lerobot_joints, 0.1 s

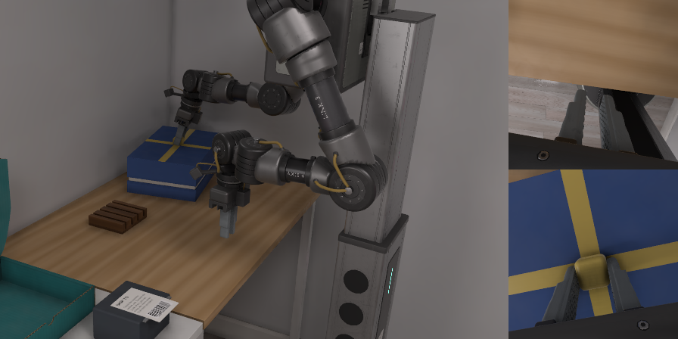R joints 27 -5 8 68 16 -80 -39, 624 -260 894, 25 7 -97, 29 -96 0, 31. L joints -36 -1 -2 131 -25 -95 25, 176 214 892, 0 0 -100, -1 -100 0, 17. Torso joints 945. Base. Camera -434 1378 1560, 40 -84 -36, -89 -45 7
{"right_j1.pos": 26.6, "right_j2.pos": -5.4, "right_j3.pos": 8.2, "right_j4.pos": 68.4, "right_j5.pos": 15.9, "right_j6.pos": -79.7, "right_j7.pos": -38.7, "right_grip.pos": 28, "left_j1.pos": -36.1, "left_j2.pos": -1.3, "left_j3.pos": -1.7, "left_j4.pos": 130.6, "left_j5.pos": -25.4, "left_j6.pos": -94.8, "left_j7.pos": 25.4, "left_grip.pos": 15, "t1.pos": 945.2, "forward.pos": 0.0, "left.pos": 0.0, "turn_left.pos": 0.0}

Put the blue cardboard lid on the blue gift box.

{"right_j1.pos": 26.5, "right_j2.pos": -5.5, "right_j3.pos": 8.3, "right_j4.pos": 68.3, "right_j5.pos": 15.8, "right_j6.pos": -79.4, "right_j7.pos": -38.8, "right_grip.pos": 0, "left_j1.pos": -36.2, "left_j2.pos": -1.4, "left_j3.pos": -1.6, "left_j4.pos": 130.6, "left_j5.pos": -25.3, "left_j6.pos": -94.7, "left_j7.pos": 25.2, "left_grip.pos": 15, "t1.pos": 945.2, "forward.pos": 0.0, "left.pos": 0.0, "turn_left.pos": 0.0}
